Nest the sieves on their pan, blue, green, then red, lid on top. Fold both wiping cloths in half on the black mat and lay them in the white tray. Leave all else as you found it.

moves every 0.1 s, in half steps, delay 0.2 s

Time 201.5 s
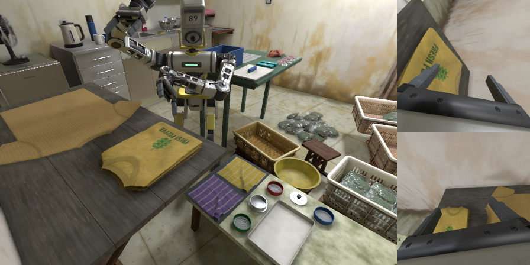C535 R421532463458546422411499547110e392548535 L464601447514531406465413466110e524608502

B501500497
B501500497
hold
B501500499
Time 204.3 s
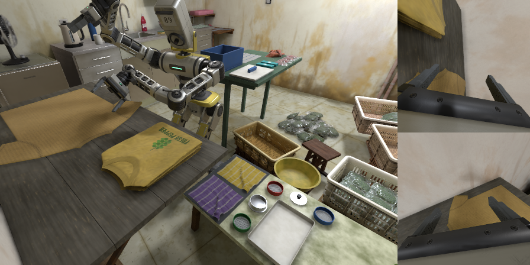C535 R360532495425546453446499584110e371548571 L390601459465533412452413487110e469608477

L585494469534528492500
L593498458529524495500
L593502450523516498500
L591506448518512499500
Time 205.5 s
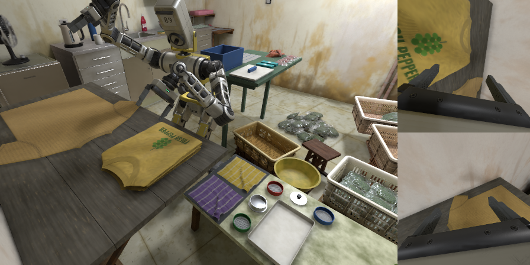C535 R360532495425546453446499584110e371548571 L448603434444564447441425471110e525621460

L606512479e601506539
L609512483501500496500e599500547
L610512490501500494500e592498552
L609512494501500494500e577504555
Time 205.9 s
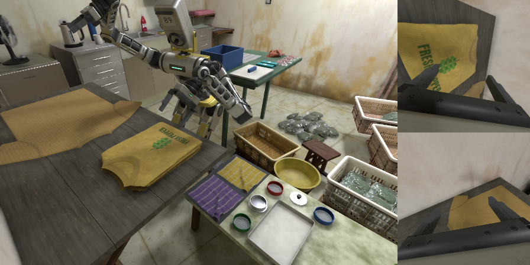C535 R360532495425546453446499584110e371548571 L471606429444565449440426471110e548623467

L609514496501498492500e557518555
L611518496502496490500e535528551
L611524496504492489500e522532547
L609536494507488485500e518528544
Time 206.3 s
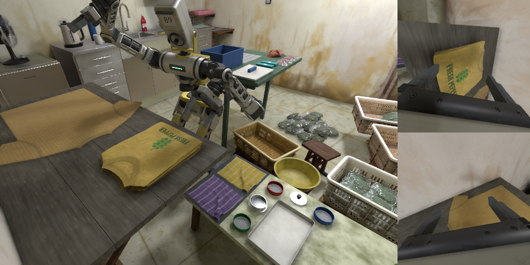C535 R360532495425546453446499584110e371548571 L492609428447568449437428470110e565625479

L606548489509486483500e530514548
L602560486510484481500e530510548
L596568485512482478500e528504544
L592576486513480476500e528500544
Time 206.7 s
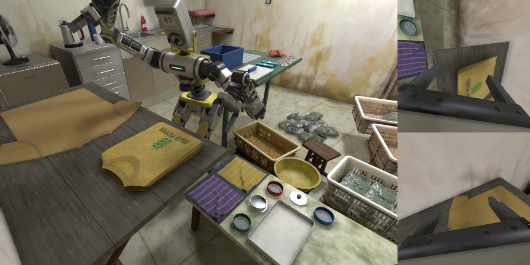C535 R360532495425546453446499584110e371548571 L516616427457574449433436464110e570630489

L589580490513480474500e523504543
L588582498511482474500e515510541
L586580506511484472500e513510541
L587578514512486470500
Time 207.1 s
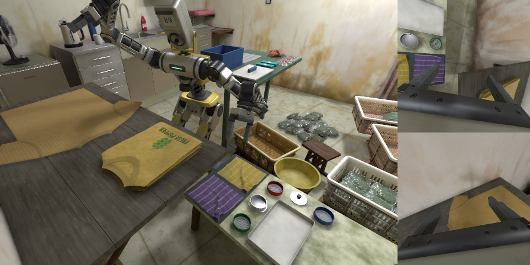C535 R360532495425546453446499584110e371548571 L538633424480585452428454448110e576631499

L588576518514486468500
L587576524514488466500
L585574526512488468500
L579564525512490470500
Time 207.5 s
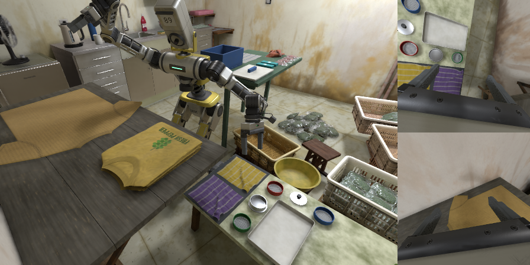C535 R360532495425546453446499584110e371548571 L557651427506591459426476437110e579633508

L569556523511492474500
L546538517508494481500
L527520509504496491500
L509506504501498496500
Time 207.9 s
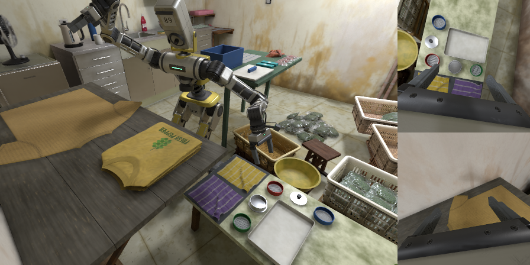C535 R360532495425546453446499584110e371548571 L574664432527591468428497431110e582632515

L502502500
hold
hold
L500500500
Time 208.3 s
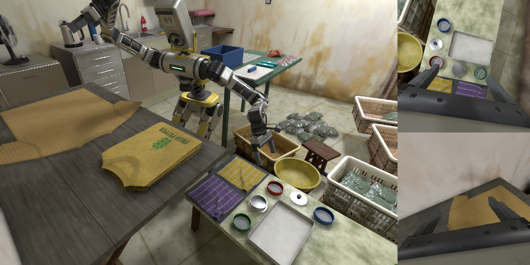C535 R360532495425546453446499584110e371548571 L576666433530590469429500430110e582632516

R500504500 L500504500
R500514500e500512500 L500514500e498516502
R500524500e500524500 L500524500e498528500
R500532500e500534500 L500532500e500536500
R500538500e500540500 L500538500e500538500
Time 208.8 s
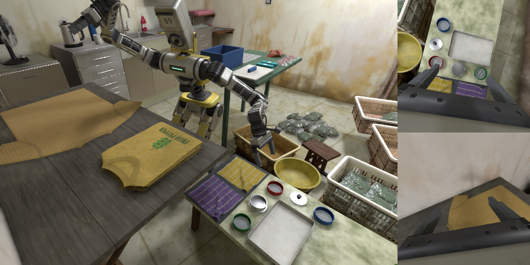C535 R360534495425546453446499584110e371549571 L576668433530590469429500430110e582633517

R500548500e498544502 L500546500e500542502
R500552500e496546501 L500552500e499544504
R500546500e498544500 L500546500e500542502
R498540500e500542500 L500540500e500540500
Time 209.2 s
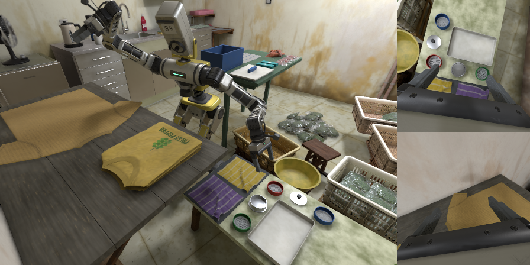C535 R360542495425546453446499584110e371557572 L576676433530590469429500430110e582641517

R500540500e500540500 L500540500e500540500
R500542500e500540500 L500542500e500540502
R500540500e500540500 L500540500e500540500
R500538500e502538500 L500536500e500540500
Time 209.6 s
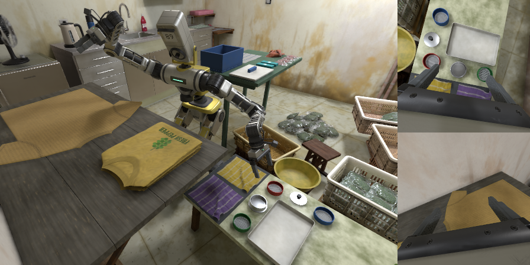C535 R360553495425546453446499584110e371567572 L576687433530590469429500430110e581650517

R500540500e500540500 L500538500e500540500
R500540500e500540500 L500540500e500540500
R500542500e500540500 L500542500e500540500
R500538500e500540500 L500540500e500540500
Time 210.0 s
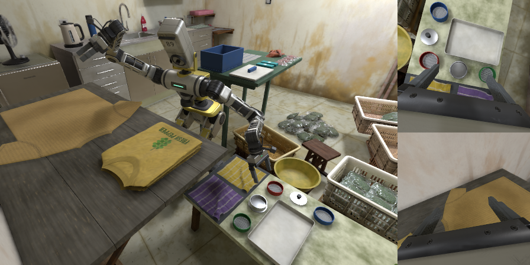C535 R360562495425546453446499584110e371576572 L576695433530590469429500430110e581659517

R500536500e502538498 L500538500e500540500
R500540500e500540500 L500540500e500540500
R500540500e500540500 L500538500e500540500
R500540500e500540500 L500538500e500540500
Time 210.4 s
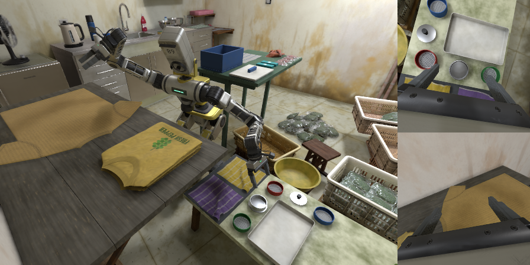C535 R360570495425546453446499584110e371584572 L576704433530590469429500430110e581668517

R500538500e502540500 L498538500e500540500
R500540500e500540500 L500542500e500540500
R500540500e500540500 L500540500e500540500
R500540500e500540500 L500540502e500540502
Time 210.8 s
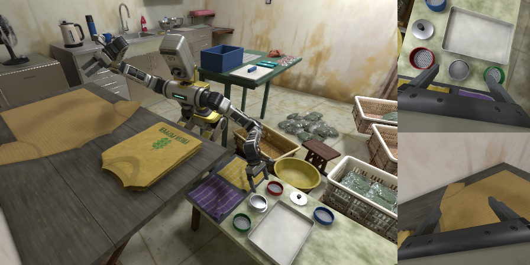C535 R360579495425546453446499584110e371593572 L576713433530590469429500430110e581677517

R500540500e500540500 L500540500e500540500
R500538500e500540500 L500540500e500540500
R500536500e502538498 L500536500e502538500
R500530500e504536499 L500528500e502538498
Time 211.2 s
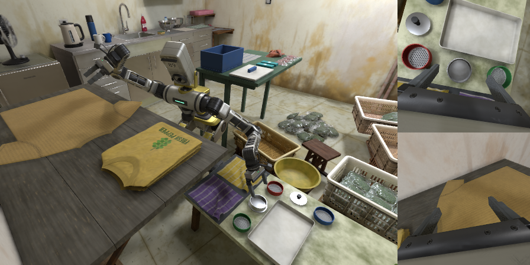C535 R360588495425546453446499584110e371602572 L576722433530590469429500430110e581686517

R500520500e504526499 L500520500e500530498
R500510500e502512498 L500510500e500514498
hold
L500502500
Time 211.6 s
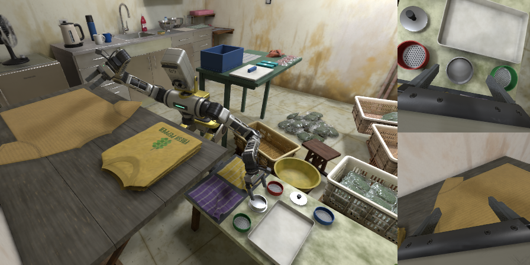C535 R360594495425546453446499584110e371609571 L576727433530590469429500430110e582694516

hold
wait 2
L525504495498500498492
L553506489495498495479
L580508484491498492500
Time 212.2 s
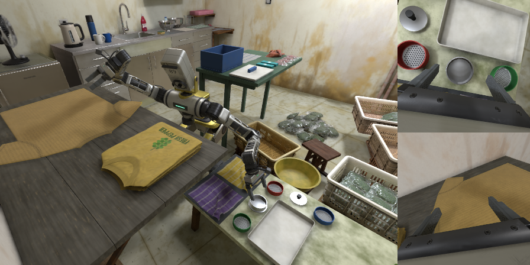C535 R360594495425546453446499584110e371610571 L576727433530590469429500430110e582694516

L597508479490498490486
L606508479490496488500
L608508479490496488486
L608506477490496488500
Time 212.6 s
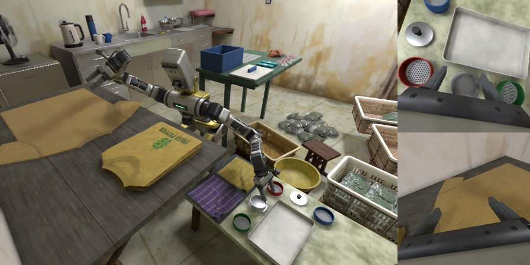C535 R360594495425546453446499584110e371610571 L591729429535587465430500429075e583693519

L608506477490496488487
L606508477490498488500
L606508477488498488486
L608506477488496488500
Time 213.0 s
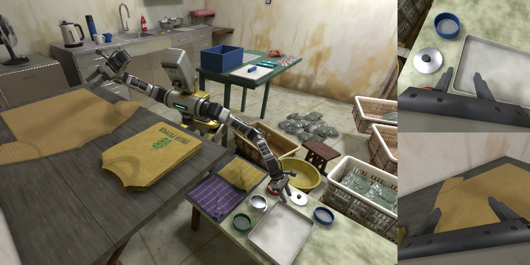C535 R360594495425546453446499584110e371610571 L615731425543581460432501427048e584691518

L608506477488496488486
L604508477490496488500
L600512478490498490493
L581514482490498490500
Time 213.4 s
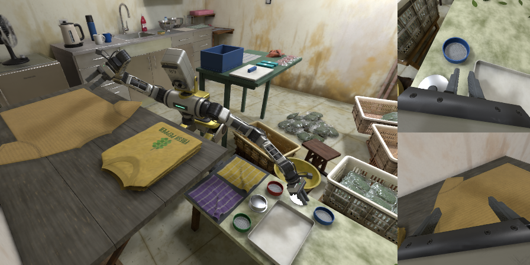C535 R360594495425546453446499584110e371610571 L638733420551573455434500425020e584688512

L555518488494498491500
L528514493497498495500
L509508498
L500506500498500500500
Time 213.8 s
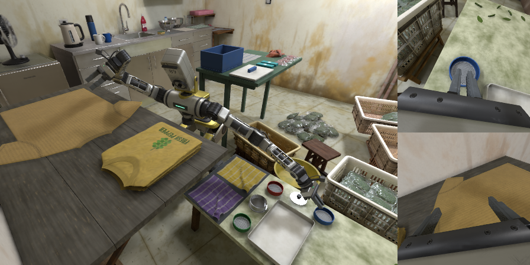C535 R360594495425546453446499584110e371610571 L656736416556567452435500424013e582684499

hold
hold
hold
L498516500502500500500
